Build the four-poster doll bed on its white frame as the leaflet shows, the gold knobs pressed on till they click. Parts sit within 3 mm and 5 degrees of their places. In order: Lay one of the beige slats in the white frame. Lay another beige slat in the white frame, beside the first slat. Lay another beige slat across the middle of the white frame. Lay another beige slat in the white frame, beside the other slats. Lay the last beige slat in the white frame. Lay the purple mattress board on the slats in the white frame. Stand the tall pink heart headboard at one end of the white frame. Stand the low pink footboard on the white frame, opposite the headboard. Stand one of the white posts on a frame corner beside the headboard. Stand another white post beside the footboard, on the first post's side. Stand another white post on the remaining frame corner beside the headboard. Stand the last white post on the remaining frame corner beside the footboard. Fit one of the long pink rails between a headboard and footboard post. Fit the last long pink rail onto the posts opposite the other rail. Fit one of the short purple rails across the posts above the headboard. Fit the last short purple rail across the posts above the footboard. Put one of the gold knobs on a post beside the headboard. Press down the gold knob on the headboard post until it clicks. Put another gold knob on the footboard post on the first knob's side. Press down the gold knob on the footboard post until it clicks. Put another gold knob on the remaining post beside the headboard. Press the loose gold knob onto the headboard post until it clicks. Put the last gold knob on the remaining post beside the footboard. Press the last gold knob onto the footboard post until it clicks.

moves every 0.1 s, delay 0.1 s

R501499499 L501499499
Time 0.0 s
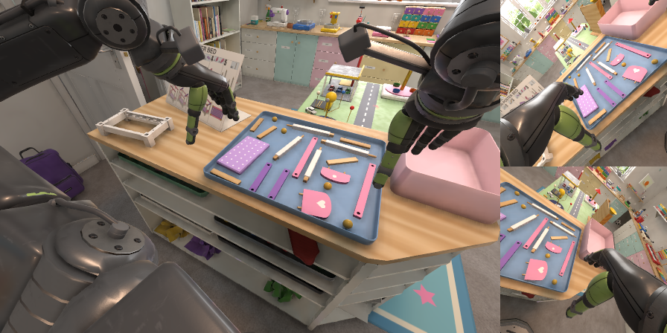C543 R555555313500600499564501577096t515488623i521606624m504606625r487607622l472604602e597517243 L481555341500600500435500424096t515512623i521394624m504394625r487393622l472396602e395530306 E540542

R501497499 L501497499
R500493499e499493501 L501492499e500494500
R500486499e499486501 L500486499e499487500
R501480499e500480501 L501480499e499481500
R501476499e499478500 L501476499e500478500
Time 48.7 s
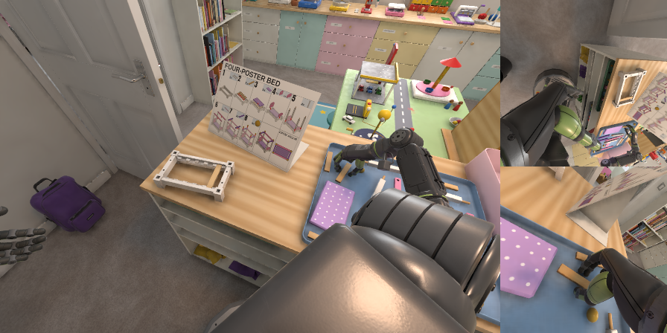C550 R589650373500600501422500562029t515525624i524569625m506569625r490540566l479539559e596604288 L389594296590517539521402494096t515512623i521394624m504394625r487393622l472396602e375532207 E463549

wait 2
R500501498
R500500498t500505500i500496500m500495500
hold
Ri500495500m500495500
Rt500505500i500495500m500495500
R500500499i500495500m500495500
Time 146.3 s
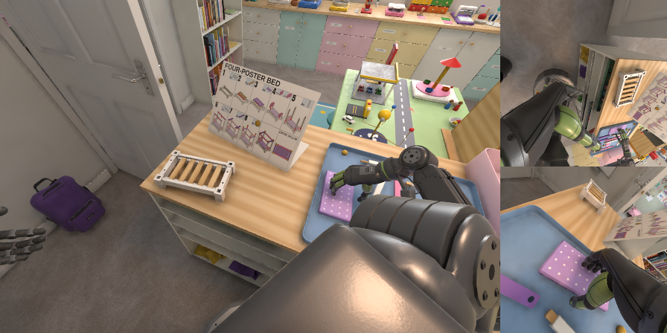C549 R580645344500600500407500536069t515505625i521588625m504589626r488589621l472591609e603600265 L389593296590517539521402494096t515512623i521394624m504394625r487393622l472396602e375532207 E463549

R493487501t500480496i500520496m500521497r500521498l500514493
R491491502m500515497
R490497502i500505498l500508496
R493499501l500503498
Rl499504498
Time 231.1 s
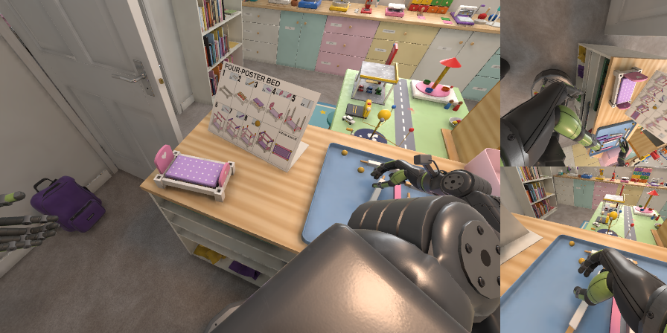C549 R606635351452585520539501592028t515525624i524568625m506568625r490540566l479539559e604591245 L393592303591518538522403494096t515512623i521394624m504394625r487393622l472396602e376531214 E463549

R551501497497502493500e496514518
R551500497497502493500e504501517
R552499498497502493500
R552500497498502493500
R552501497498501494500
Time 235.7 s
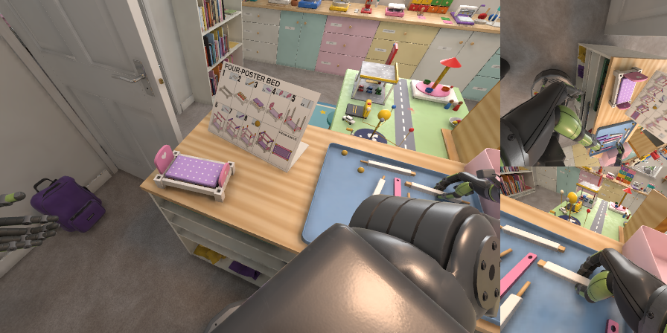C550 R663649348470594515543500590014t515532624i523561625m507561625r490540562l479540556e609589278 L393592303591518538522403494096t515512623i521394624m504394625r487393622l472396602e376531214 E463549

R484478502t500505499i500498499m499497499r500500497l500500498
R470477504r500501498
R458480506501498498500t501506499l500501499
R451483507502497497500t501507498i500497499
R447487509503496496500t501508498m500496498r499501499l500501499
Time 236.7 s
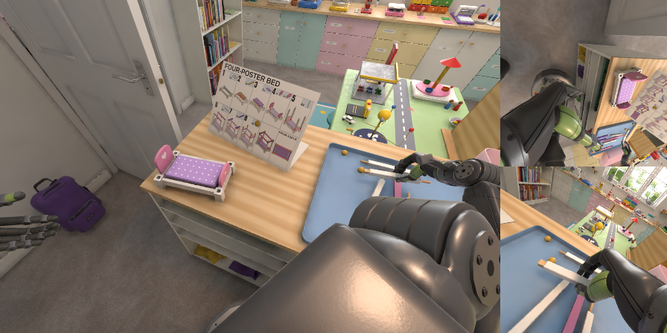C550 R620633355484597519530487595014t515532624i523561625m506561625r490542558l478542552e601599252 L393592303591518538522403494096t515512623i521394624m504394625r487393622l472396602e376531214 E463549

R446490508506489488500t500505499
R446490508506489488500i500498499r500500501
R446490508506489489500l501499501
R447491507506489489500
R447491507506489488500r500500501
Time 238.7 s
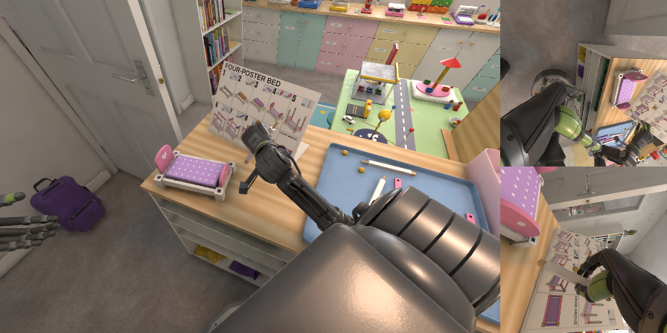C550 R505614375533565568429469564015t515531624i524561625m506561625r490542559l479541553e566623291 L393593302591518538521403494096t515512623i521394624m504394625r487393622l472396602e376531213 E463549

R449491506506489488500t501507498
R449491506506489488500t501508498i499497500r500500499
R450492507506489488500m500496499l500500499
R450492507505489489500t500508498i499496499r500501498l500501499
R450491507505489489500
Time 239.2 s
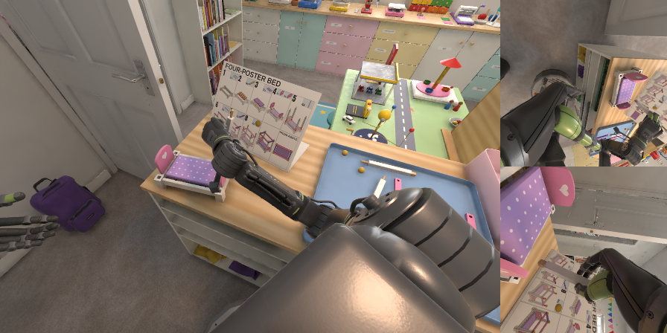C550 R474609380531548582411484543014t516532624i523561626m506561626r490542558l479541552e544621307 L393593302591518538521403494096t515512623i521394624m504394625r487393622l472396602e377531213 E463549

R450491507505490490500
R450492508504491492500
R449492508503493493500
R449494507503494494500e461481514
R450498507502495496500e464477515
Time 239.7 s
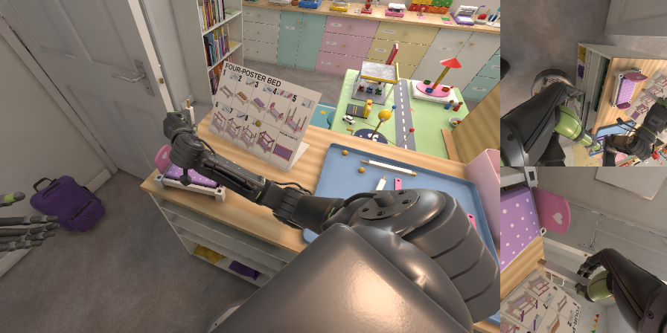C550 R448605385526537589405497530014t515532624i523561625m506561626r490543557l478542552e528615314 L393593302591518538521403494096t515512623i521394624m504394625r487393622l472396602e377531213 E463549

R458507507501496498500e469481510
R467517506
R480521503500499500500
R492520501
R500514500t500506498i500497499
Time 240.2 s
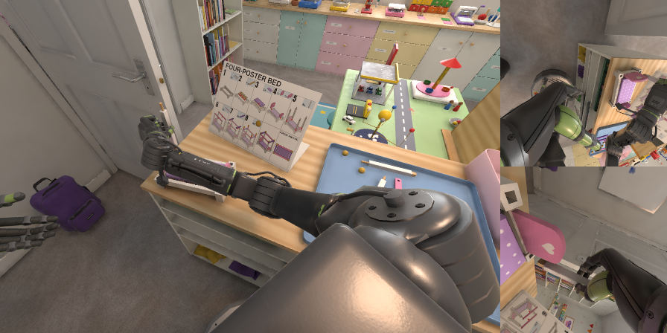C550 R429613388525534591403500526014t515532624i523561625m506561626r490543557l478542552e512607317 L393593302591517538521402494096t515512623i521394624m504394625r487393622l472396602e377531213 E463549

Rt500505499m500497499
Ri500498500r500499501l500499501
hold
R501499500
hold
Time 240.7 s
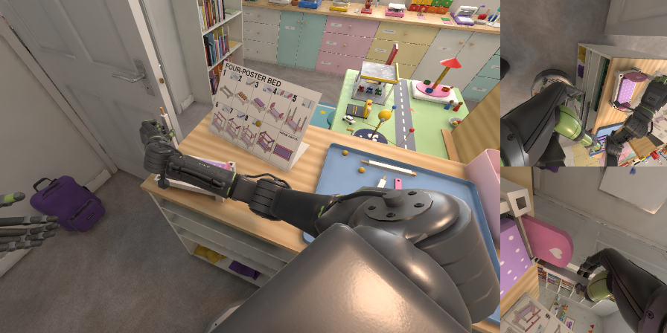C550 R429614388524534591403500525015t515531625i524561626m507561626r490542558l478541553e512608316 L393593302591517538521402494096t515512623i521394624m504394625r487393622l472396602e377531213 E463549

R500499499500499500500
R498500497501496499500
R497501496501495498500
R499501497
R501501499
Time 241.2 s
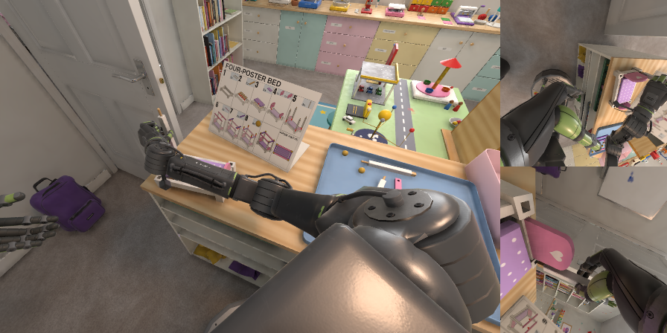C550 R427615387520533592402502521015t515531625i524561626m507561626r490542558l478541553e513608317 L393593302591517538521402494096t515512623i521394624m504394625r487393622l472396602e377531213 E463549

R502502500
R502502500
R502502499
R501502499
R501502500
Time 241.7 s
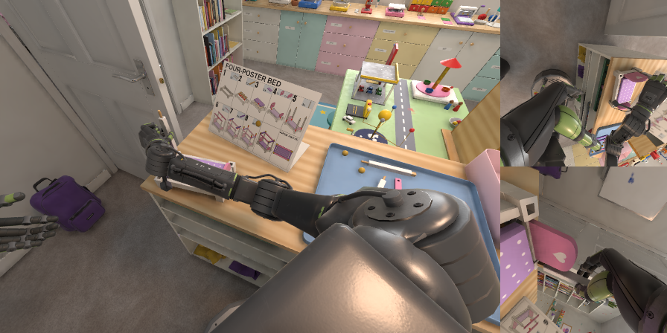C550 R428617387520533592402502521015t515531625i524561626m507561626r490542558l478541553e513609316 L393593302591517538521402494096t515512623i521394624m504394625r487393622l472396602e377531213 E463549

R501501500
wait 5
R502498500
hold
R502499500
hold
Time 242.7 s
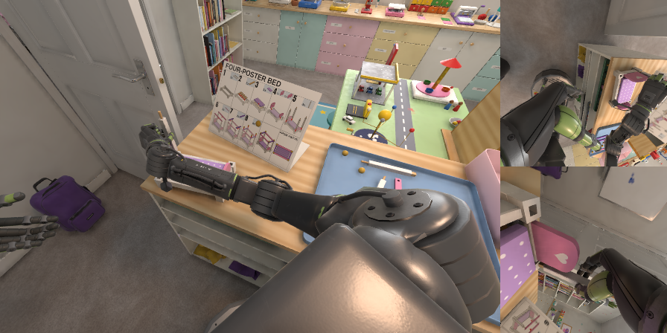C550 R428617387520533592402502521015t515531625i524561626m507561626r490542558l478541553e513609316 L393593302591517538521402494096t515512623i521394624m504394625r487393622l472396602e377531213 E463549

R502499500
R502500500
R502502500
R502504500500500501500
R502505500
R502505500
R501503499
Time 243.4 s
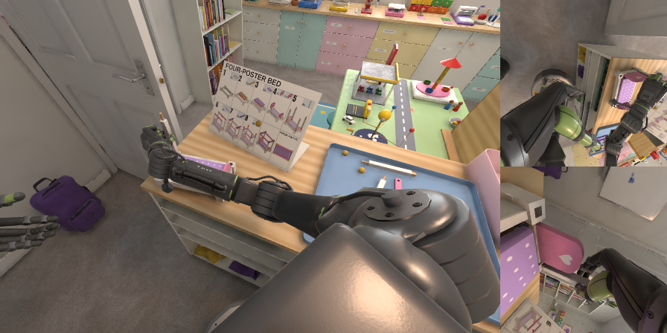C550 R428619387520533592402501521015t515531625i524561626m507561626r490542558l478541553e514609316 L393593302591517538521402494096t515512623i521394624m504394625r487393622l472396602e377531213 E463549

R501501499t500503499i500498499m500498499
Rt500501500i500499500m500499500
Rt500498500i500502500m500502500
Rt500496500i500504500m500504500
Rt500493500i500508500m500509500r500500501l500500501
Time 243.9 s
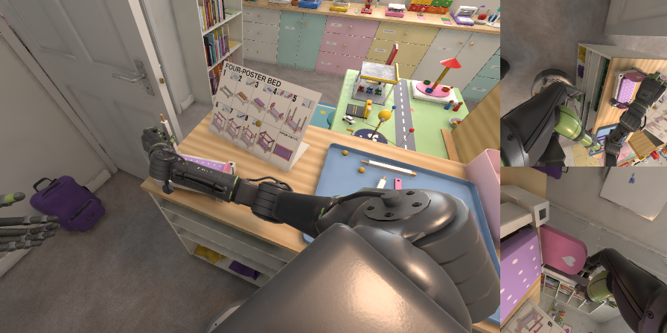C550 R428620387520533592402501521016t515530625i524562626m507561626r490542558l478541553e514610315 L393593302591517538521402494096t515512623i521394624m504394625r487393622l472396602e377531213 E463549

Rt500495500i500506500m500507500r500499504l501498503
Rt500498500m500504500r500499504
Rr500500504l501498503
Rr500501503l500500502
Rr500500502l500500502
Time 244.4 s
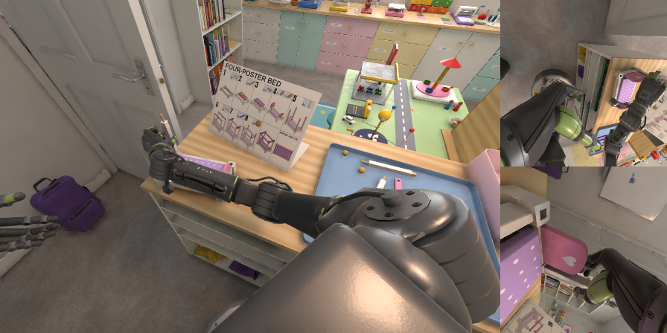C550 R428621387520533592402501521029t515525625i524569626m507569626r490541562l479539556e514610315 L393593302591517538521402494096t515512623i521394624m504394625r487393622l472396602e377531213 E463549

Rr500500502l500500502
hold
Rr500499502l500500501
R502498497l500501501
R503495489
R510494482
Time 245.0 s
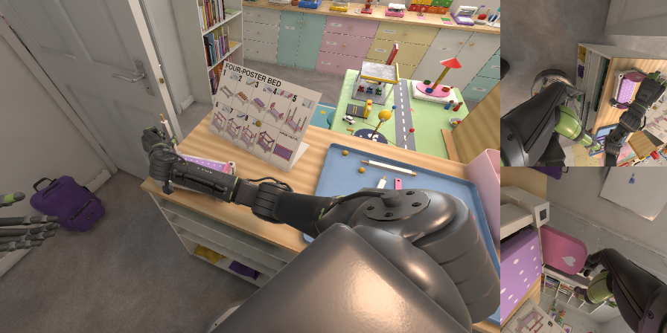C550 R428620385520533592402501521029t515525625i524569626m507569626r490540566l479539559e515610315 L393593302591517538521402494096t515512623i521394624m504394625r487393622l472396602e377531213 E463549

R524496479
R538499481498501501500
R548501485496501502500
R553503489494502502500e546509499
R554504491492503503500
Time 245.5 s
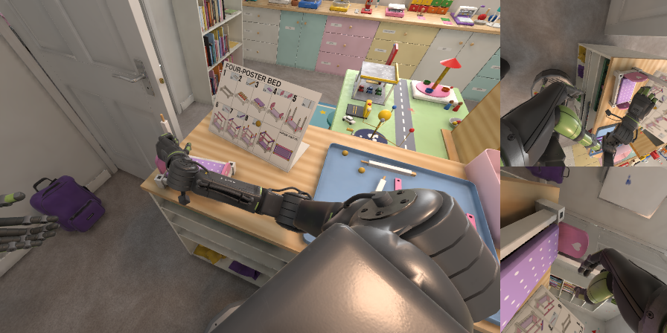C550 R445620376519537591402500521029t515525625i524569626m507569626r490540566l479539559e529617312 L393593302591517538521402494096t515512623i521394624m504394625r487393622l472396602e377531213 E463549

R554503492490504505500
R555503493488504506500
R555503493487505506500
R555503493486505506500
R556504494486505506500
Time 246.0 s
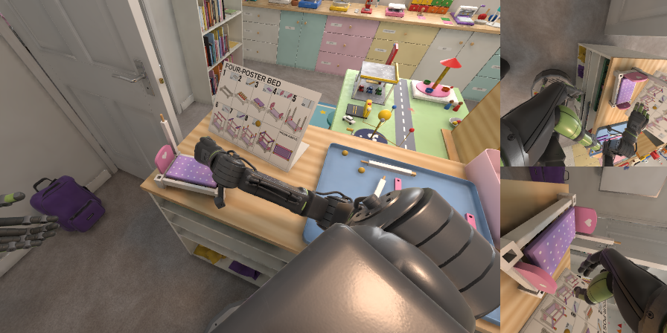C550 R477623371520559578404495529029t515525625i524569626m507569626r490540566l479539559e560617309 L393593302591517538521402494096t515512623i521394624m504394625r487393622l472396602e377531213 E463549

R556504494486505506500
R555503494486505506500
R555503493486505506500
R555503493486505506500
R554503493486504506500
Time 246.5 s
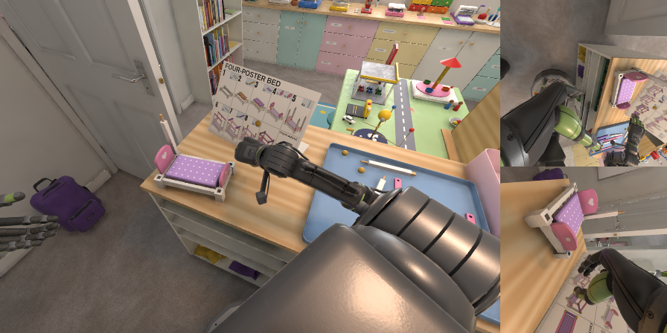C550 R504626366518578560407493537029t515525625i524569626m507569626r490540566l479539559e583608304 L393593302591518538521403494096t515512623i521394624m504394625r487393622l472396602e376531213 E463549

R554504493486504506500
R554504493486504506500e538469470
R554504493486505506500e530476465
R554504493486505506500
R554504493487504506500
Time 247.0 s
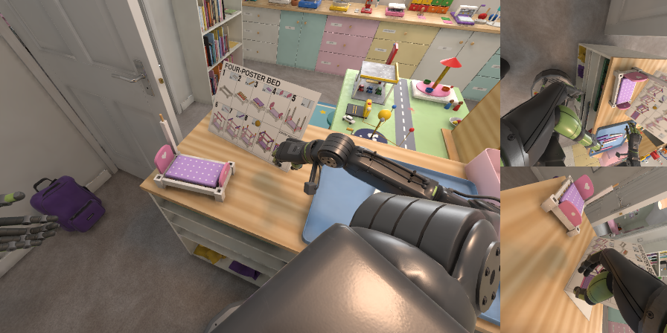C550 R535629361510594534412492547029t515525625i524569626m507569626r490540566l479539559e608587285 L393592302591518538521403494096t515512623i521394624m504394625r487393622l472396602e376531213 E463549

R555504494487505506500e507498467
R555504494486505506500e496516470
R553504492486504506500e495514478
R553505492486504506500e499504487
R554505492486504506500e497506494
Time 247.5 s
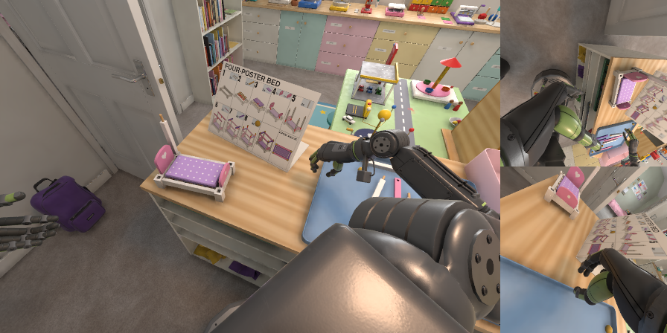C550 R562632358501599512416494554029t515525625i524569626m507569626r490540566l479539559e609590272 L393593303591518538521403494096t515512623i521394624m504394625r487393622l472396602e376531214 E463549

R554505492486504506500e497506500
R553505492487503505500
R553505492489503504500
R553506492492502503500
R550508492494501502500
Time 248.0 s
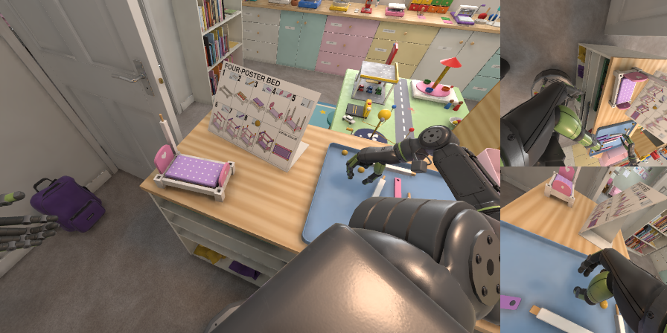C550 R591635353490599490421498561029t515525625i524569626m507569626r490540566l479539559e609590271 L393592302591518538521403494096t515512623i521394624m504394625r487393622l472396602e376531213 E463549

R545510493496501501500
R536512493497501500500
R522513495
R511511497
R504505499
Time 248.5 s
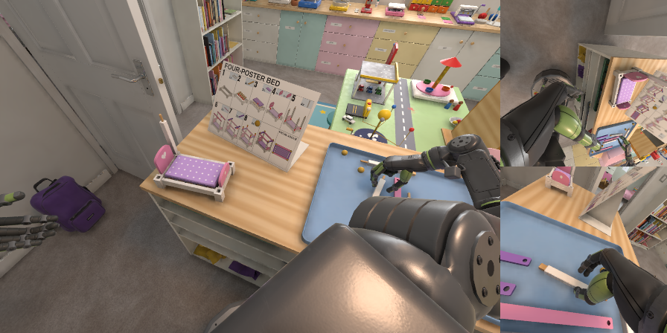C550 R610641349487598485421499562029t515525625i524569626m507569626r490540566l479539559e609588276 L393592302591518538522403494096t515512623i521394624m504394625r487393622l472396602e376531213 E463549

hold
R499499499
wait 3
R499499499
R498499499
hold
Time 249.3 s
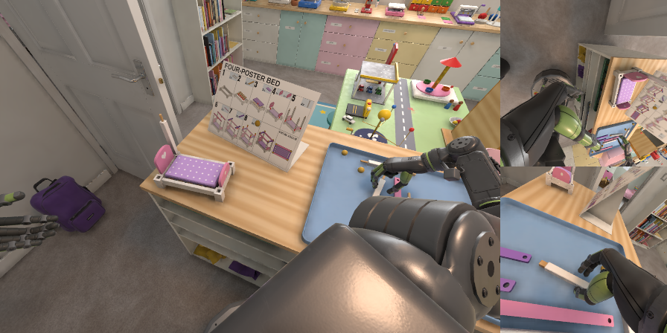C550 R611642349488598485421500562029t515525625i524569626m507569626r490540566l479539559e609588277 L393592302591518538522403494096t515512623i521394624m504394625r487393622l472396602e376531213 E463549

hold
hold
R499501500
R498504501
R498507501
R499509500
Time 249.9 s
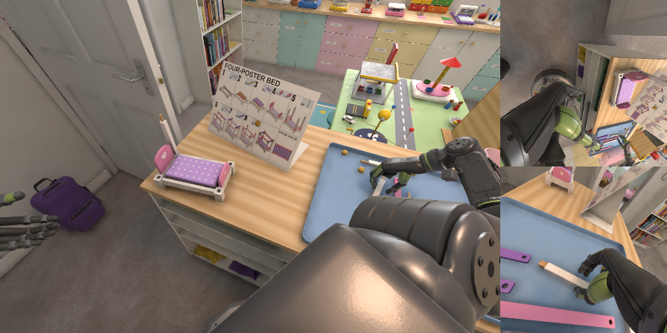C550 R610644350488598485421500562029t515525625i524569626m507569626r490540566l479539559e609589277 L393592303591518538522403494096t515512623i521394624m504394625r487393622l472396602e376531214 E463549

R500510499
R500509499
R499507499
R499505499
hold
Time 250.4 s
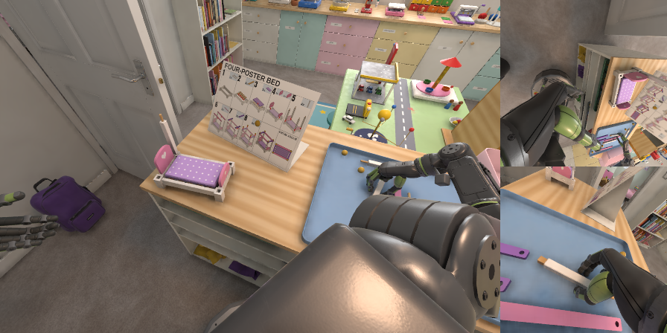C550 R610649350488598485421500562028t515525625i524569626m507568625r490540566l479539559e608591279 L393592302591518538522403494096t515512623i521394624m504394625r487393622l472396602e376531213 E463549

hold
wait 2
R501500498t500506500i500494500m499496501
hold
R500500498t500506500i500494500m500495500
Rt500505500i500494500m500494500
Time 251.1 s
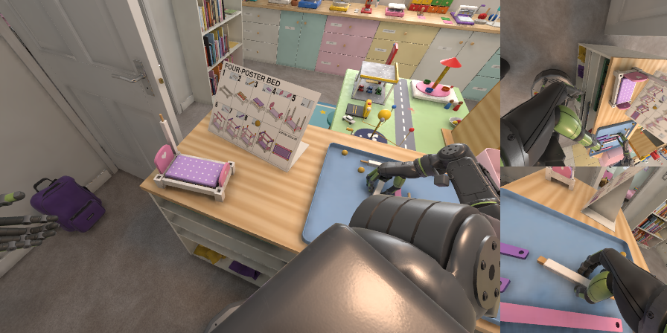C550 R610649350488598485421500562021t515529625i524565626m506566626r490540566l479539559e608591279 L393592303591518538521403494096t515512623i521394624m504394625r487393622l472396602e376531214 E463549

Rt500505500i500494500m500494500
Rt500500499i500499500m500495500
Rt500505498i499497499m500499499
Rt501510497i499496498m500498498r500500497l500500498
Rt501511497l501500497
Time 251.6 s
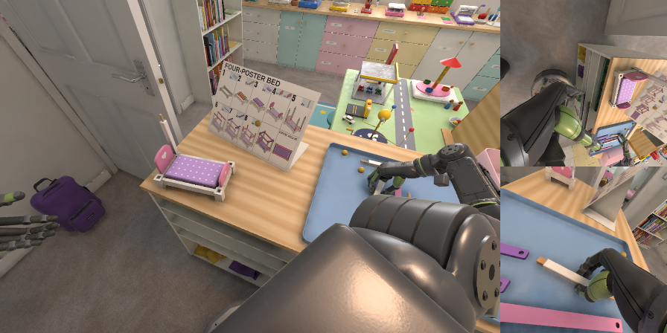C550 R610649350488598485421500562015t515530625i524561626m506561626r490540566l479539559e608591278 L393592303591518538521403494096t515512623i521394624m504394625r487393622l472396602e376531214 E463549

hold
R500498499i499495499r500500497l501501498
R500491499t501508498l500500498
R500480499r500500497l500500498
R500468499501500500500r500500497l500500498e507487494
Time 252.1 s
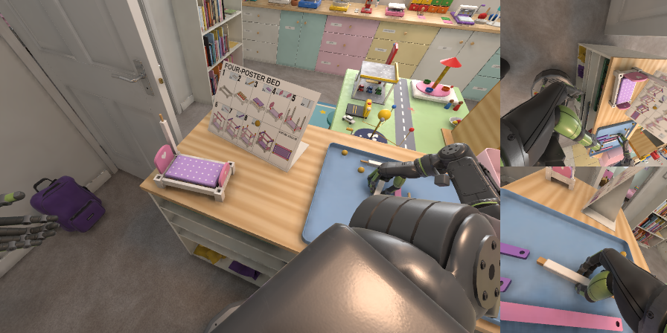C550 R610648350488598485421500562014t515532624i524561626m506562625r491540562l479540556e608590278 L393592302591518538522403494096t515512623i521394624m504394625r487393622l472396602e376531213 E463549

R499458499502499499500e508486492
R498451499504499498500i499495498r499501498l500501498e504494492
R496448500506499497500e502498492
R491447503509498496500e502497494
R484450507511497495500r500501499l500501499e498504499
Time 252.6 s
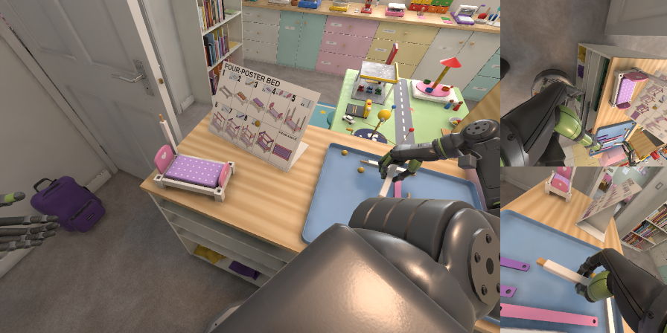C550 R610626350492599491421499561014t515532624i524561626m506562625r490541558l479541553e611586274 L393592302591518538521403494096t515512623i521394624m504394625r487393622l472396602e376531214 E463549

R473459513513497494500e495509503
R464469519515497493500
R457480523516496493500r500501499
R454490524516496493500
R453496525516496493500
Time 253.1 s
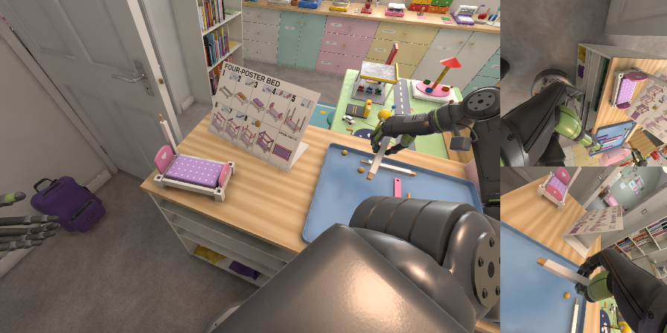C550 R595606360504599516417494555014t515532624i524561626m506562625r490541557l478542552e609590274 L393593303591518538522403494096t515512623i521394624m504394625r487393622l472396602e376531214 E463549

R453498525516496493500
R453498525516496492500
R454498525517497492500
R453499524517497493500
R452499521517496493500e496500518
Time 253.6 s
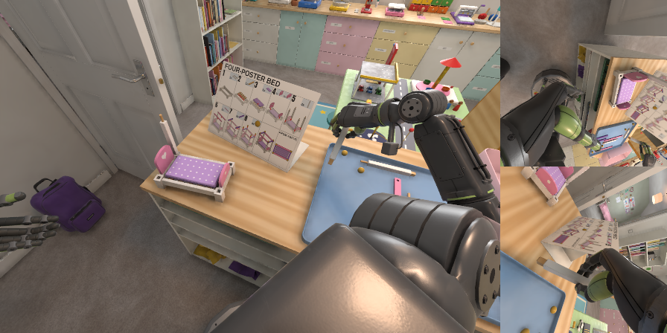C550 R570605375517588545412493547014t515532624i524561626m506562625r490542557l478542552e606593281 L393593302591518538522403494096t515512623i521394624m504394625r487393622l472396602e376531214 E463549

R450499517517496492500
R448500512516496492500
R447499506516496493500
R447500501517496493500
R446500495517496492500e477520517
